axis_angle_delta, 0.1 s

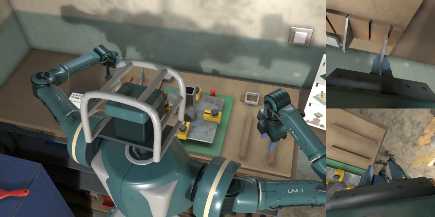R 364 -267 222, 0 0 -100, -70 -71 0, 44. L 566 499 116, 52 10 -85, -19 98 0, 6. Base. Camera -409 -383 1280, 54 37 -76, 47 -88 -9

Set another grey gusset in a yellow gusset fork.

right position: 0.0 0.0 0.0
left position: -1.7 -4.4 2.1; rotation: -0.48 0.85 -0.21 0.1; gripper: 0.0
base: 0.0 0.0 0.0
